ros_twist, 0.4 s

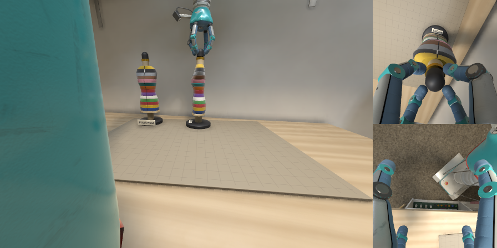R 312 -221 368, -28 -20 -94, -9 98 -19, 126, tips 0 -73 123, 72 0 123, 0 72 123, -72 0 123. L 479 491 302, 0 0 -100, -33 94 0, 35, tips 0 24 123, 25 0 123, 0 -25 123, -25 0 123. Base. Head 56 18. Camera 130 77 188, 54 78 -31, 82 -57 0

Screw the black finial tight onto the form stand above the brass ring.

right_twist: {linear: {x: 0.000, y: 0.000, z: 0.000}, angular: {x: 0.00, y: 0.00, z: 0.00}}
right_gripper: {position: 0.126}
right_thumb: {thumb_x: 0.000, thumb_y: 0.000, thumb_z: 0.000}
right_index: {index_x: 0.000, index_y: 0.000, index_z: 0.000}
right_middle: {middle_x: 0.000, middle_y: 0.000, middle_z: 0.000}
right_ring: {ring_x: 0.000, ring_y: 0.000, ring_z: 0.000}
left_twist: {linear: {x: -0.001, y: 0.001, z: 0.000}, angular: {x: 0.00, y: 0.00, z: 0.79}}
left_gripper: {position: 0.035}
left_thumb: {thumb_x: 0.000, thumb_y: 0.000, thumb_z: 0.000}
left_index: {index_x: 0.000, index_y: 0.000, index_z: 0.000}
left_middle: {middle_x: 0.000, middle_y: 0.000, middle_z: 0.000}
left_ring: {ring_x: 0.000, ring_y: 0.000, ring_z: 0.000}
cmd_vel: {linear: {x: 0.000, y: 0.000}, angular: {z: 0.000}}
head: {pan: 0.00, tilt: 0.00}
